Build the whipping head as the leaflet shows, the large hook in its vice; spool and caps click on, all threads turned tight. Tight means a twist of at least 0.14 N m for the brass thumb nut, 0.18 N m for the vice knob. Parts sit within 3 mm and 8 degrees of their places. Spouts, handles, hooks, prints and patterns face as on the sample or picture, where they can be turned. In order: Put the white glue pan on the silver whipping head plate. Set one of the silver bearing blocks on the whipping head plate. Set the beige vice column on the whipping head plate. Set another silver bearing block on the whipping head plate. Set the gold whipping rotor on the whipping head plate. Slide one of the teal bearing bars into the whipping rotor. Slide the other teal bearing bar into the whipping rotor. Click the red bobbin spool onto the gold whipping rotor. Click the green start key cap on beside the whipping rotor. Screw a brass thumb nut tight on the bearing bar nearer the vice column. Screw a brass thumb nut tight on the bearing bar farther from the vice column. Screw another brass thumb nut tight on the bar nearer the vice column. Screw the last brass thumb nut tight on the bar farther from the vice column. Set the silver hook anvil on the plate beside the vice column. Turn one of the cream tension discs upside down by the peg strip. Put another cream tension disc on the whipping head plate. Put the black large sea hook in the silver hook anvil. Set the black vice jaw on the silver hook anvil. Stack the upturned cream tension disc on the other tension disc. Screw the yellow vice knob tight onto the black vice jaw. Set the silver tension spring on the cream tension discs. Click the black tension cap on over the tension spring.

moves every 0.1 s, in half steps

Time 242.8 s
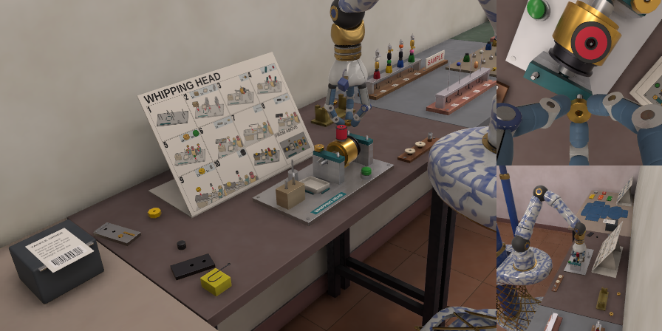C527 R546618533499600500430500572017t500483646i514508646m487508646e582514473

R499508502
R501510502
R501508502
R501508502
R499508502
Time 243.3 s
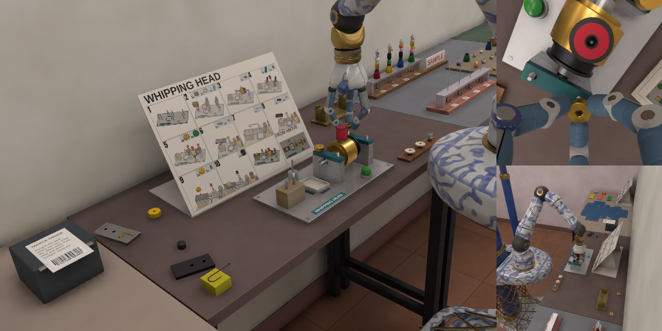C527 R546621534500600500430500572017t500483646i514508646m487508646e580514474

R499510502
R500510500502500501500
R500510500
R500508500m510497496
R499506502
